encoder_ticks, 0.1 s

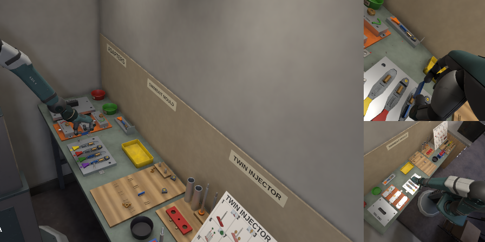R joints 91 17 136 -10 -1, 69 -443 142, -1 -1 -100, 0 -100 1, 17, tips 17 24 107, 18 68 108, 7 44 65. Torso joints 628. Base. Camera -1091 -79 1069, 63 -53 -57, -58 -81 12
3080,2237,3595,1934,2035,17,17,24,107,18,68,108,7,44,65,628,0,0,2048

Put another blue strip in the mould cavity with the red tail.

3082,2315,3595,1856,2034,2,17,27,106,18,63,107,7,44,65,628,0,0,2048
